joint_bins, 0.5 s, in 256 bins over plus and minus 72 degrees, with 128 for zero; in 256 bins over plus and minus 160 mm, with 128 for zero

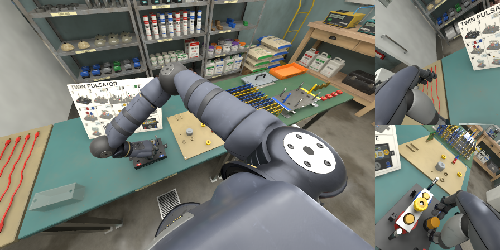R joints 92 5 -119 93 -87 97 9, 437 -68 58, 5 1 -100, -19 -98 -1, 28, tips 15 25 125, 24 68 126, 6 68 125, -10 41 61, -22 40 55. L joints 78 50 -47 104 61 -98 41, 574 265 348, 0 0 -100, -100 0 0, 96, tips 15 12 123, 21 -106 124, 4 -106 125, -13 -107 122, -28 -104 102. Torso joints 712. Base. Head -39 51. Camera 109 -48 609, 49 -39 -78, -63 -78 0

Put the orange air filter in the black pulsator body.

131 125 132 126 132 132 127 76 128 128 128 128 128 128 128 128 128 128 128 130 128 128 130 128 128 128 128 128 128 128 255 128 128 128 128 128 128 128 128 128 128 128 128 128 128 128 128 128 128 128 128 128
